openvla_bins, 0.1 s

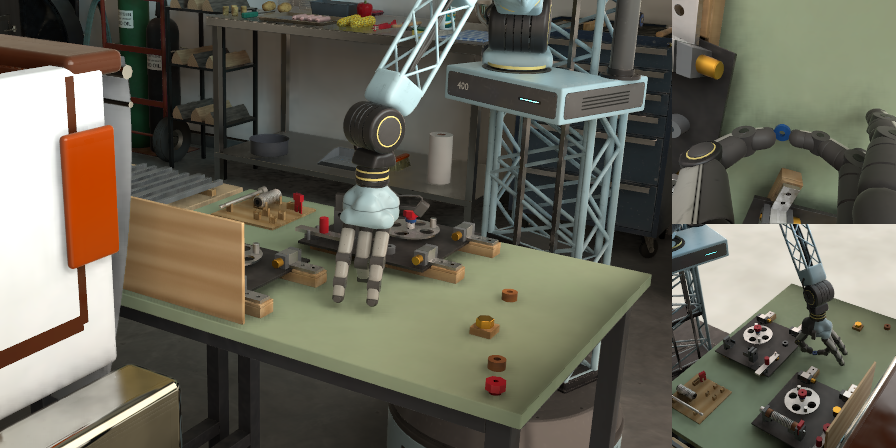R 60 95 1785, -2 95 31, -25 30 -92, 15, tips 0 -22 158, 30 111 168, 0 16 160, -30 108 169. Base. Camera 674, 2 -95 -32

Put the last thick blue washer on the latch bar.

127 115 132 128 128 128 1 128 128 128 128 128 128 128 128 128 128 127 129 128 128 128
